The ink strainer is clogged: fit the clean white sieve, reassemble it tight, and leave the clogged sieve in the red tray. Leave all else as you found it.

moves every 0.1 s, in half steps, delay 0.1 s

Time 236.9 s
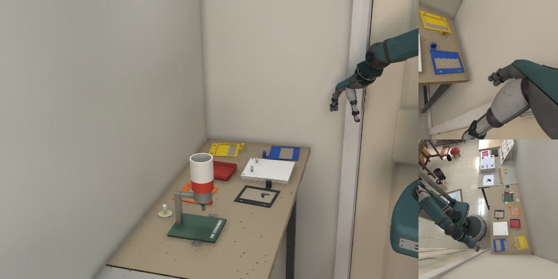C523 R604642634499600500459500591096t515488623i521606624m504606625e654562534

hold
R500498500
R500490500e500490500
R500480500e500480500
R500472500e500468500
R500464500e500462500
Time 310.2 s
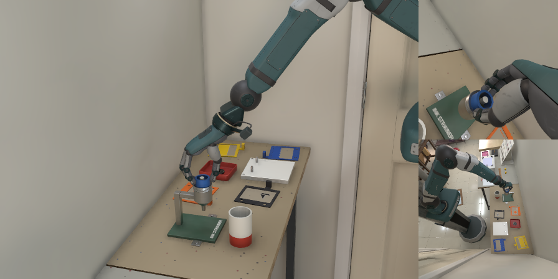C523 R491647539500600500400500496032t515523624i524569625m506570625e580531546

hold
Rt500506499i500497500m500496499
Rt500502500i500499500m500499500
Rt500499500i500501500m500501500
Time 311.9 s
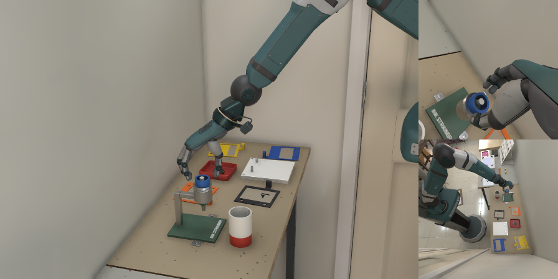C523 R491642539500600500400500496058t515511624i524584625m507584625e583528546

R570496458500490500500
R579522452500488498500
R577546452500488498500
R558564462500492498500
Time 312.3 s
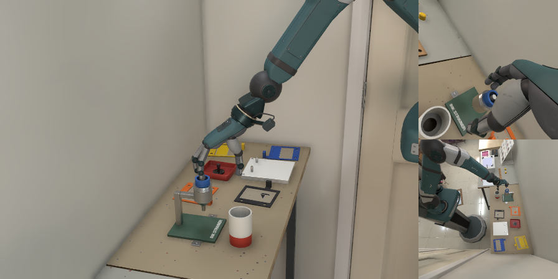C523 R504641531499600500400499490076t515501624i524592625m507592625e589521543

R540572473500494500500
R520558485500496500500
R509540492
R504518497
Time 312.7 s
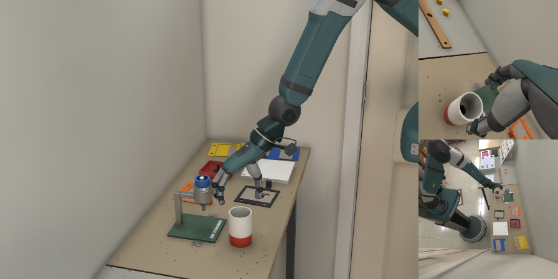C523 R513654525500600500401500485076t515501624i524592625m507592625e585526540

hold
R500500500
hold
R500502500t500504500i500497500m500496500
R500510500t500507501m500498500
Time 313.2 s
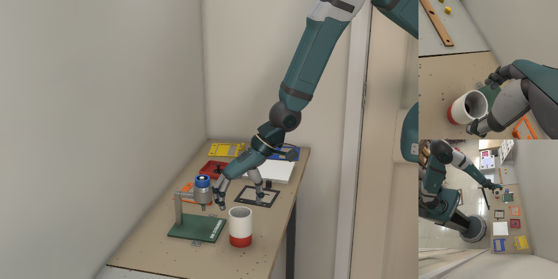C523 R514657525500600500401500485076t515501624i524592625m507592625e584527539

R500520500t500504500m500497500
R500534500t500506500i500497500m500498500
R500542500t500499500i500499500
R500538500
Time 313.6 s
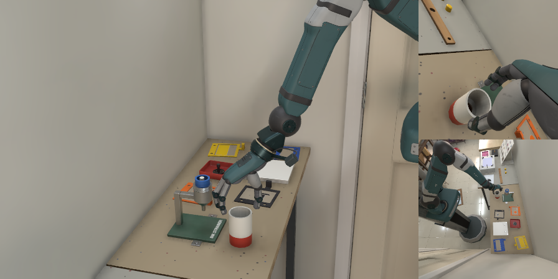C523 R514661525500600500401500485067t515507624i524588625m507589625e582530539

R502528500
R502516500t500499500
hold
R500500500
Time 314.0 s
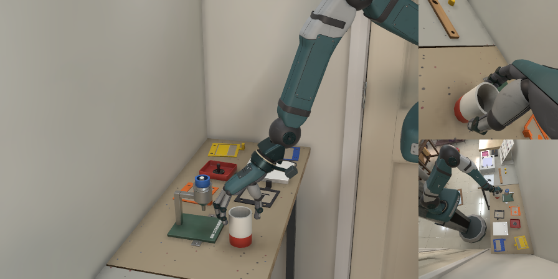C523 R514667525500600500401500485068t515505625i524588625m507588625e578535538

Rt500505500i500493500m500494500
Rt500511500i500487500m500488500
Rt500511500i500488500m500488500
Rt500509500i500495500m500495500
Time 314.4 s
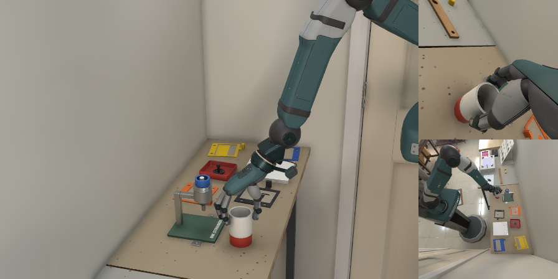C523 R514667525500600500401500485054t515511625i524579625m507580626e578535538

Rt500502500i499499500m500499500
Rt501509499i499496499m500497498
Rt501515498i499493499m500494498
Rt501516498i499492499m500493498
Rt501517498i499491499m500491499
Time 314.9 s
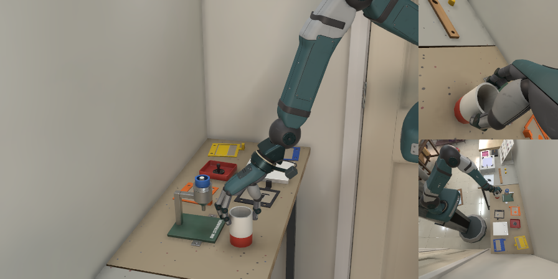C523 R514667525500600500401500485052t515512624i524579625m507579625e578535538

hold
hold
R500486500i499491499
R500470500
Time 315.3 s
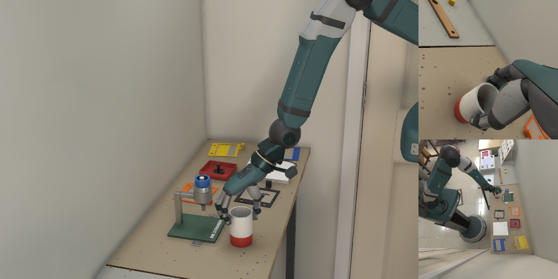C523 R514667525500600500401500485051t515512624i524578625m507579626e578535538

R498444502
R496422503
R491404506500502500500
R484398511
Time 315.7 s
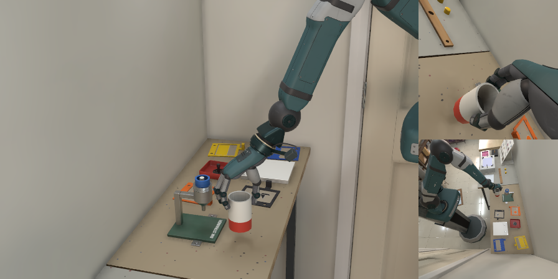C523 R513654525500600500401500485051t515512624i524578625m507579626e584527539

R474396516500504498500
R465398520500506498500
R454406528500506500500
R445420536500508500500
